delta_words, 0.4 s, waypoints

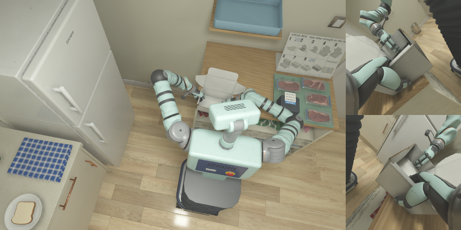R 368 1345 713, 3 100 0, -95 3 30, 33, tips 13 25 104, 18 70 105, 3 71 105. L 172 1350 774, 12 99 -2, -98 12 16, 4, tips 13 -30 104, 18 -45 105, 4 -47 106. Base. Camera 2250, -1 90 44, 100 1 0

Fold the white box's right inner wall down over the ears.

R right 1 tipaway 0 close 21t501509498i500491499m500495500 L left 1 down 6 tipaway 0 close 4t508476489i498517491m501514493 B500500500
